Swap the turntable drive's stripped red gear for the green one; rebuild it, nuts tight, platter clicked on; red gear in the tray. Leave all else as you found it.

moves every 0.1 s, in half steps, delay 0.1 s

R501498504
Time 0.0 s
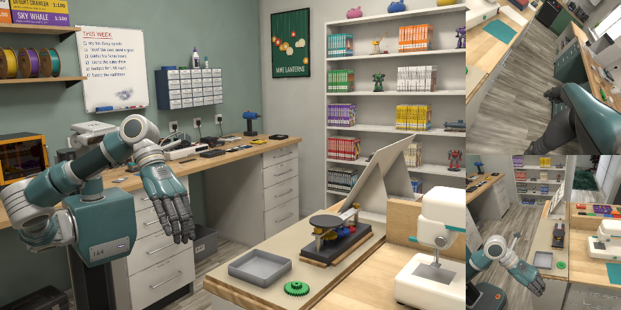C511 R468576442500600500559500419096t515488623i521606624m504606625r487607622l472604602e379566464

hold
R501492504e502494500
R500486502e502488500
R500478502e502480500
R500472502e502474498
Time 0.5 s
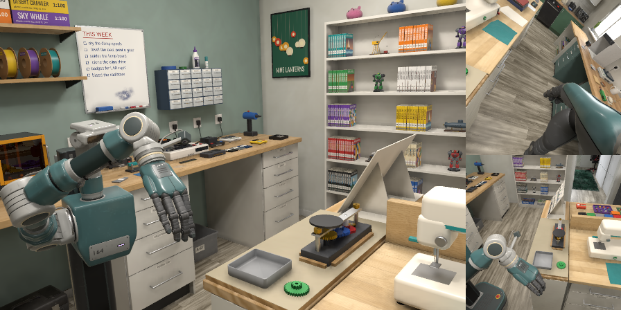C511 R468574442500600500559500419096t515488623i521606624m504606625r487607622l472604602e379563464

R501464504e502468498
R499460504e500462500
R499454504e502458502
R500448502e505454503
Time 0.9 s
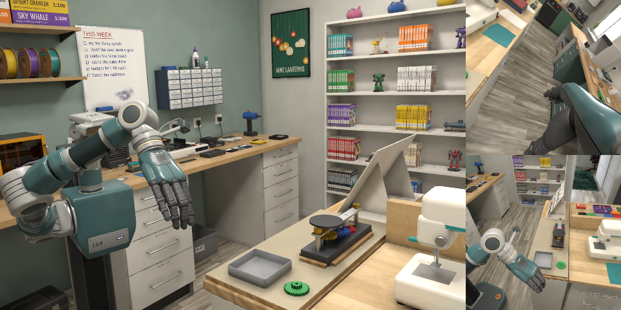C511 R468566442500600500559500419096t515488623i521606624m504606625r487607622l472604602e379555464

R503446504e507454505
R501452504e504458501
R501456504e502458500
R500458502e500458500
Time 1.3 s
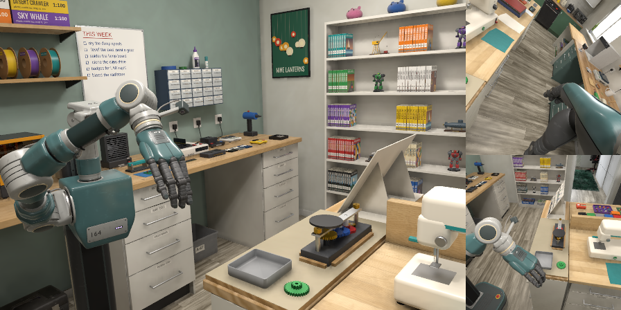C511 R468555442500600500559500419096t515488623i521606624m504606625r487607622l472604602e380545465

R501458504e502460500
R501456504e502460500
R501456504e502458500
R501458504e502460500
